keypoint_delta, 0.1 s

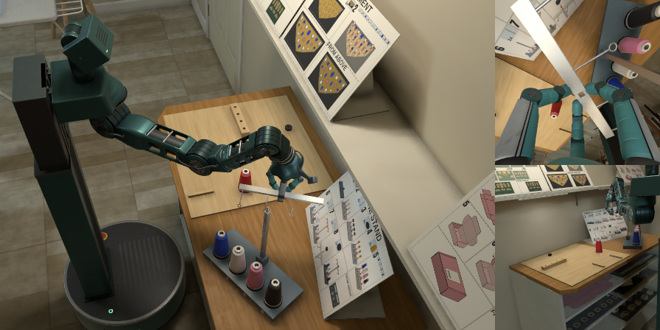R 149 1184 974, -4 100 -3, -94 -5 -34, 23, tips 0 -19 151, 20 11 152, -16 9 150. Base. Camera 1440, 3 74 67, 100 -4 0

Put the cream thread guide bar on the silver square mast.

R503446500486500490511501506t500505498i487493494m507496496 B500500500
